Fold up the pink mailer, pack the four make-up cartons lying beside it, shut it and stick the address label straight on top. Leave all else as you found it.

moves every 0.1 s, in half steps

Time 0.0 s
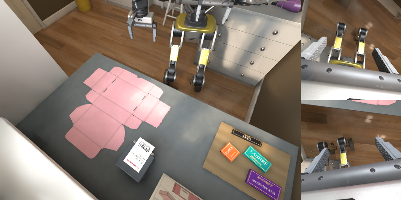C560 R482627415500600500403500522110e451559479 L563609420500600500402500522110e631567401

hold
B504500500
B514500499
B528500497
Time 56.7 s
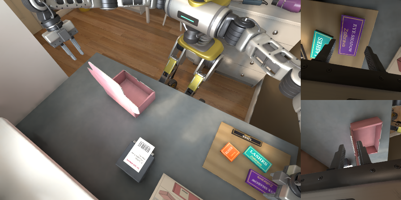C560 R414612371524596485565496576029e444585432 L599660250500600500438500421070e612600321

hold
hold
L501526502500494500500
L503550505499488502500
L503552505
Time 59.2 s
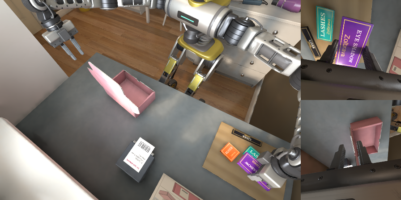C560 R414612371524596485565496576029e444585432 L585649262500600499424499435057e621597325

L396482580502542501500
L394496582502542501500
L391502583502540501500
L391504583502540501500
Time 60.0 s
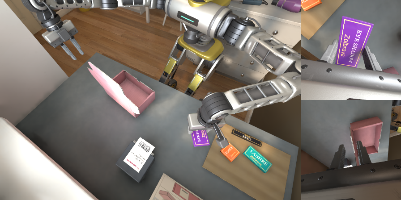C560 R414612371524596485565496576029e444585432 L536646299500600500400500495057e605591320

L394502580500538500500
L394502580502540501500
L396502582502540501500
L396502582499540502500e397486506
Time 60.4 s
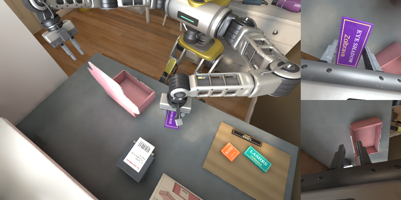C560 R414612371524596485565496576029e444585432 L513647317501600500403501525057e584589318

L394502580499540502500e397488514
L394500580499540502500e391496523
L394502580502538501500e390500533
L395504578502536501500
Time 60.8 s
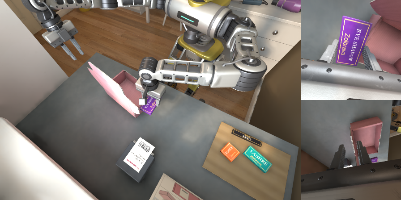C560 R414612371524596485565496576029e444585432 L489647335500600500415500553057e560587323

L400510575499532502500
L415516562499520502500
L439520544
L468514520
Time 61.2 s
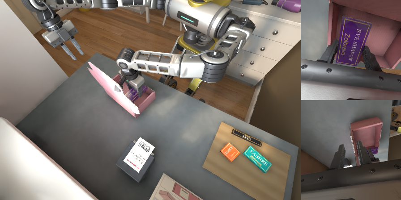C560 R414612371524596485565496576029e444585432 L471650349501600500425500566057e541590333

hold
hold
hold
hold
hold
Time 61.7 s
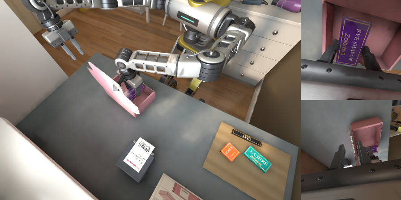C560 R414612371524596485565496576029e444585432 L470651350500600500425500566057e540591334

L500522500
L498546499500502500500
L498564499
L501570498
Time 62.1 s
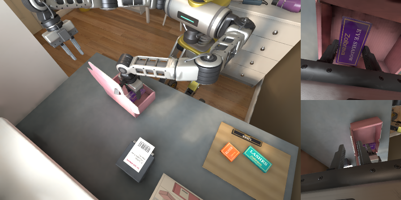C560 R414612371524596485565496576029e444585432 L469660349500600500425500566057e539595333

L500564500
L500550500
L500536500
L500526500500500500513
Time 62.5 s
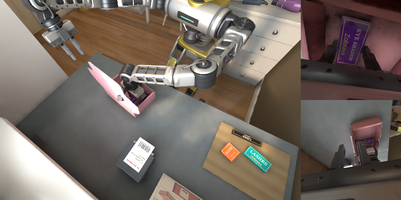C560 R414612371524596485565496576029e444585432 L469671349500600500425500566057e538601334

L500514500
hold
hold
hold
hold
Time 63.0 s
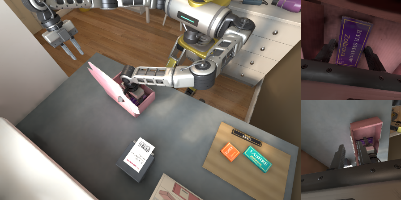C560 R414612371524596485565496576029e444585432 L469673349500600500425500566070e538602334

L500466500
L498430501
L495400505e503440505
L497388505500498500500e504436507
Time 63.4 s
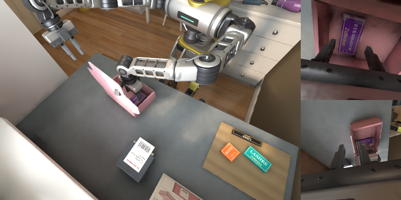C560 R414612371524596485565496576029e444585432 L469656350500600500425500566070e539595334

L525404490498490499500
L560436468500482500500
L588468449500474500500
L605490441500468500500
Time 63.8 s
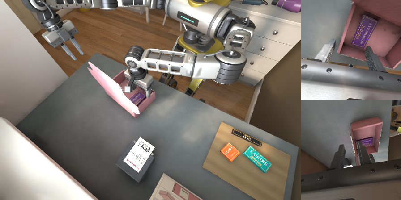C560 R414612371524596485565496576029e444585432 L483644342499600499416500554070e551586328

L612500436501466498500
L612502436501468498500
L612504436501468498500e617502473
L612504436501466498500e618504484
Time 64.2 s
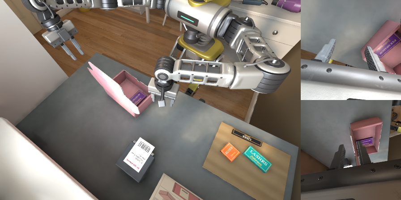C560 R414612371524596485565496576029e444585432 L508644328499600500405500531070e576586319

L612502436501466498500e616510493
L612502436501468498500e611516502
L610502436500468500500e611522511
L610502436500466500500e603522519
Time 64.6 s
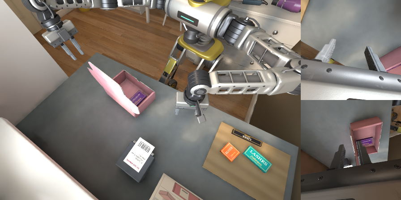C560 R414612371524596485565496576029e444585432 L532645314499600500400499506070e602590319

L612502436501466498500
L612502436501468498500
L610500436500468500500
L610500436500468500500
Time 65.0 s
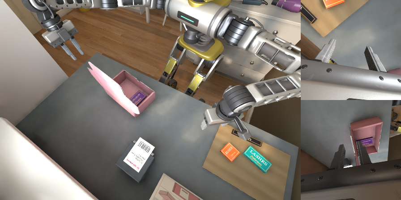C560 R414612371524596485565496576029e444585432 L557645300499600500402499481070e622596326

L610502436501468498500
L610504436499466498500
L609514438499466498500
L607528439501468498500
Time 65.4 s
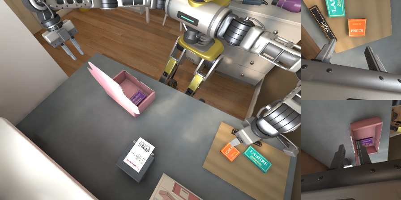C560 R414612371524596485565496576029e444585432 L578646288499600500408500460070e634602333

L601544440500468500500
L593556444498468499500
L578554454499472498500
L559544466498478499500
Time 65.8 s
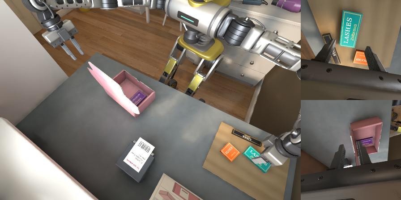C560 R414612371524596485565496576029e444585432 L600658276500600500422500438070e638604337

L532524481498488499500
L510508494
hold
hold
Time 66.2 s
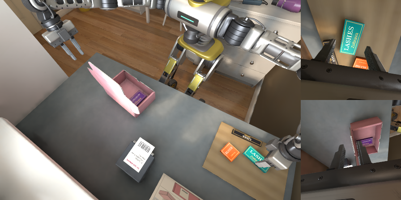C560 R414612371524596485565496576029e444585432 L603660274500600500424500435070e638605337

hold
hold
L499524502
L499546504
L499550504
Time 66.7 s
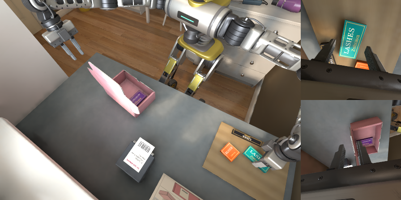C560 R414612371524596485565496576029e444585432 L603665275500600500424500435070e638605337

L498540501
L500528500
L500516500
hold
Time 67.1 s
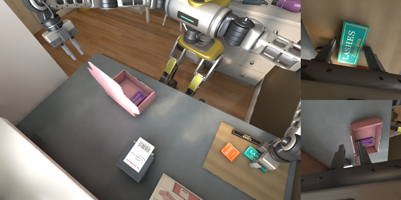C560 R414612371524596485565496576029e444585432 L602672275500600500424500435070e637605337

hold
L500500500500498500474
hold
L500500500500500500500
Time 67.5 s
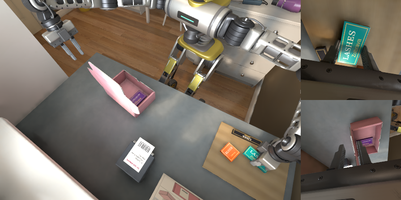C560 R414612371524596485565496576029e444585432 L602672275500600500424500435049e637605337

hold
hold
L500500500500500500495
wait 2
L498466501
L490432506500504500500
L461416523500514500500
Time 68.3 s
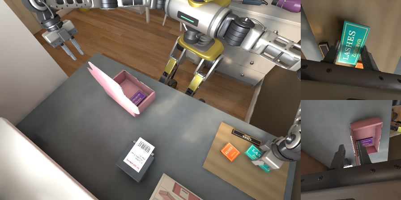C560 R414612371524596485565496576029e444585432 L601665275500600499423499436049e638605337

L432416540500526500500
L414424552500532500500
L404436558502532501500
L397458562502532499500
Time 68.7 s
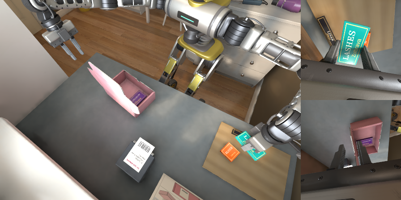C560 R414612371524596485565496576029e444585432 L584648286500600499411499454049e636603335

L390480566502534499500
L387494567502532501500
L388500566501532502500e445478465
L388502566499532502500e434476462
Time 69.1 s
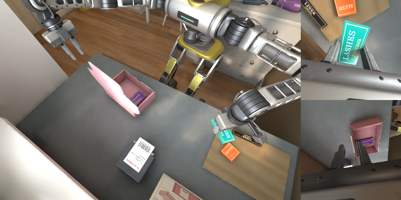C560 R414612371523596485565496576029e444585432 L559646300500600500403500477049e625599328

L388502566500530500500e423478461
L387504567502530501500e415480463
L388502566501532502500e405478469
L390502566499532502500e399478475
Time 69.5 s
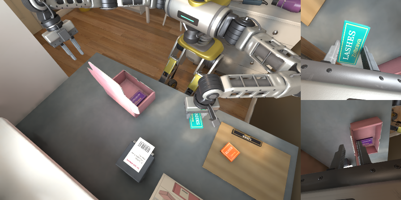C560 R414612371524596485565496576029e444585432 L535646315500600500400500501049e606594320

L388502564500530500500e391484482
L388500564500530500500e385486490
L388502566499532502500e384488500
L388502566499532502500e383492511
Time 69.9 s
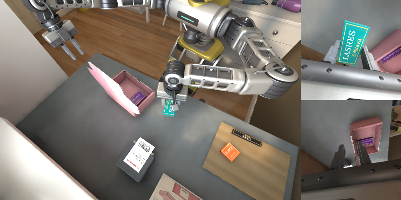C560 R414612371524596485565496576029e444585432 L510646329500600499403501525049e581591318

L390502566501532502500e383496521
L390500566502532501500
L388500566499532502500
L388502566499530502500
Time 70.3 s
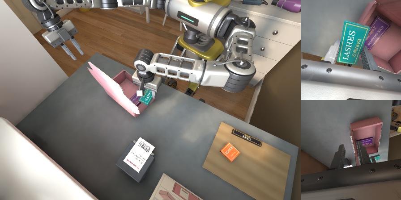C560 R414612371523596485565496576029e444585432 L489647342501600500410501545049e555591324

L388502564499530502500
L388506564499528502500
L392510563499524502500
L414516552499514502500
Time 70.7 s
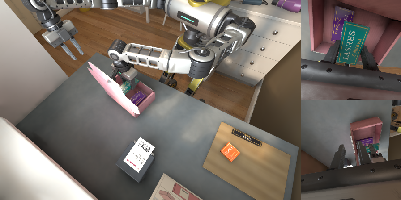C560 R414612371524596485565496576029e444585432 L461648359501600501424500565049e531593341

L440520538
L470514519
R500500500 L491504504
hold
